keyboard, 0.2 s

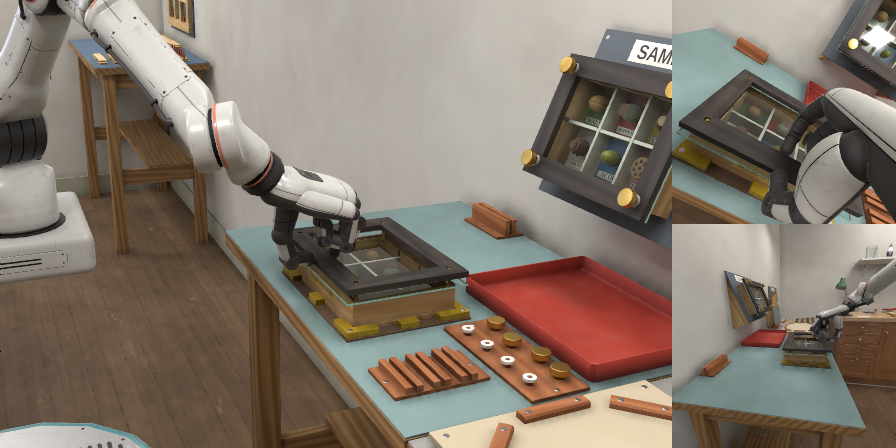R -12 484 1195, 11 98 19, 91 -18 37, 13, tips 27 42 155, 28 89 157, 9 64 89, -15 61 79, -31 60 72. Base. Camera 555, 0 33 94, 100 -1 0

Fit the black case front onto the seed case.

> f5 s1 x13
